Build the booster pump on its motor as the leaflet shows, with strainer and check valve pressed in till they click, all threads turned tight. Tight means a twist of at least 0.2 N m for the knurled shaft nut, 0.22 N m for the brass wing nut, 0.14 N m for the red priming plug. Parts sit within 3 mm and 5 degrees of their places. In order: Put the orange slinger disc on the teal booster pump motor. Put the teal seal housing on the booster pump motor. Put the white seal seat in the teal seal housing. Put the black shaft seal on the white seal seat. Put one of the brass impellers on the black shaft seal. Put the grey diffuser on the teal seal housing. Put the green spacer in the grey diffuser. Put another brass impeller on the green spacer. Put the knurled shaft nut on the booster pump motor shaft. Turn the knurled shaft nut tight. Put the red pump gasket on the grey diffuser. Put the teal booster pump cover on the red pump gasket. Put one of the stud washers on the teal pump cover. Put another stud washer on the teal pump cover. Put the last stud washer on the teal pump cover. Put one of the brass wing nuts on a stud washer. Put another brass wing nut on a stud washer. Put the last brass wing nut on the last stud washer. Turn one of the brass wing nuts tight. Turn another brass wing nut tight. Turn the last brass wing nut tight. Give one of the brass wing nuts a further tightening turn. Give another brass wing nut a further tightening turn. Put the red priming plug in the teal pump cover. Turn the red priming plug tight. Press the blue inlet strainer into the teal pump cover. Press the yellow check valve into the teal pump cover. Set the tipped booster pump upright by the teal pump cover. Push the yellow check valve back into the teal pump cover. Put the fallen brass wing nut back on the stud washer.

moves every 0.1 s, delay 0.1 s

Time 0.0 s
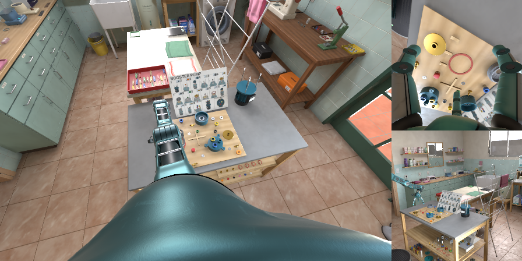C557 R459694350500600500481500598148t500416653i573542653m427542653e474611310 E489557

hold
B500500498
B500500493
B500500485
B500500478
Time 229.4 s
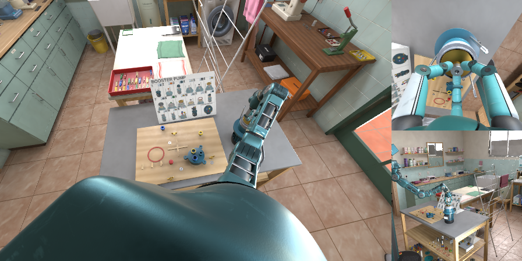C557 R571656368499600500488500401020t500482652i515509652m484509652e538619296 E534557

hold
Rt500509496i487493493m514492493
Rt500507497i489494495m511493495
R499499500500499500500t500504498i494497497m506496497
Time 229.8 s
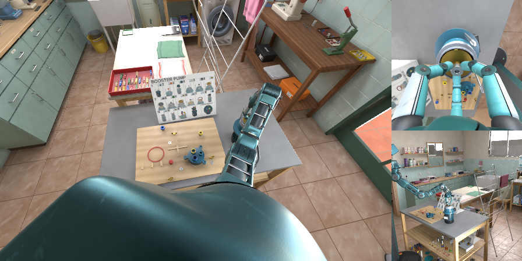C557 R570656368500600500469500405020t500482652i515509652m484509652e535620296 E534557

R499500500t500501500i499500500m501499500
R499500500500489500500t500499500i501500500m499500500
R499500500499469500500t500499500m499501500
R500501500499454500500t500498499i501501499m498501499
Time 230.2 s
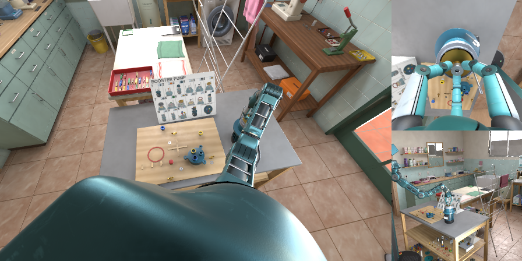C557 R570656368500600500475500403022t500481652i517510653m483510653e536620296 E534557

R501500500500449501500t500498499
R501500500501448501500t500498500i501500499m498501500
R501500500501447501500
R500500501500453500500i501501500
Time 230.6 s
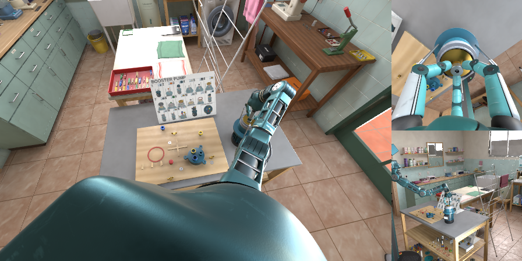C557 R570656368500600500553500415026t500479652i518511652m481511652e543613298 E534557

R500499501500464500500t500499500m499501500
R500499500500471500500
R501499500500474500500t500499500
R501499500500478500500
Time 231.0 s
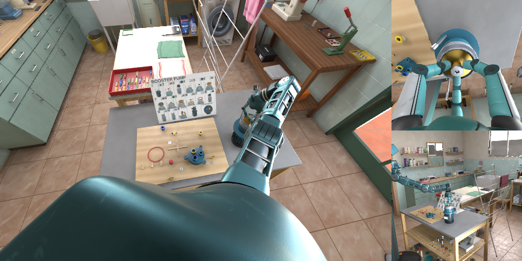C557 R570656368500600500588499453029t500478652i519511652m480511652e548600304 E534557

R500500500500488501500
hold
R500500499500500500500
hold
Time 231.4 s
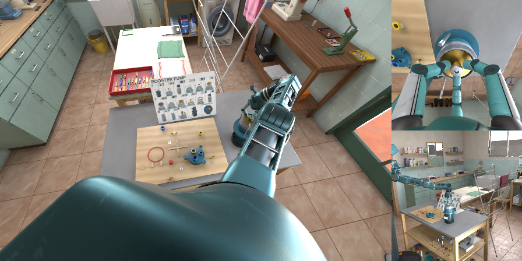C557 R570656368500600500595500467029t500477652i519511652m480512652e551587309 E534557

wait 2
Rt500502500i498499500m503498500
R500500500500501500500t500504500i497498500m504498500
R500500500500502500500
R500500500500504500500t500504501i497498501m501500500
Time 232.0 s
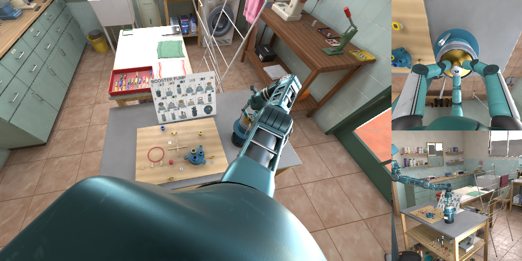C557 R570656368500600500594500467027t500478652i519511652m481511652e551589308 E534557

R500500500500513500500t500499501i497498501
R500500500500523500500i496498500
R500501499500528500500t500501499i499499499
R500501499500533500500t500507497i493496496m507496497
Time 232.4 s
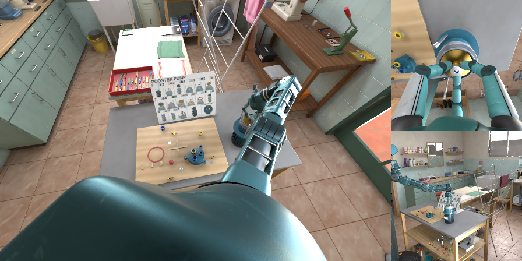C557 R571656368500600500587500450023t500480653i516509653m482511653e549599305 E534557

R499501499500542500500t500512495i487493492m514492493
R498500500500549500500t500515494i483490490m517490491
R498500500500552500500t500513494
R498500500500552500500
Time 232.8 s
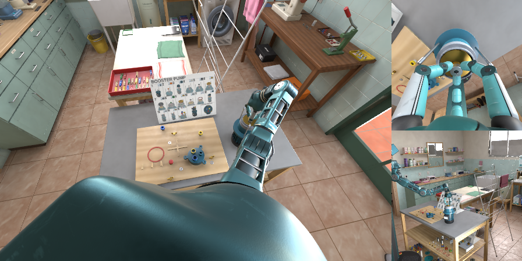C557 R571656368500600500544500410019t500482652i515509652m483510652e543613298 E534557

R498500500500552500500
R498499500500542499500
R498499501500522499500
hold
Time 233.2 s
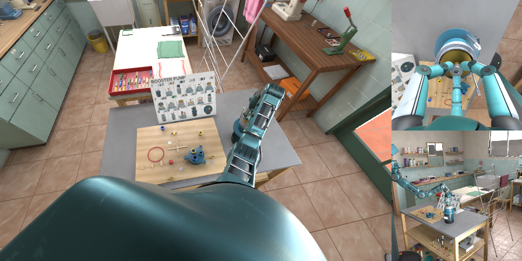C557 R571656368499600500475500403019t500483652i515508652m483510652e536620296 E534557

hold
Rt500510496i487492493m513493493
R498499501500495500500t500504499i495497498m505497498
R498500501500477500500t500499500i501500500m499500500
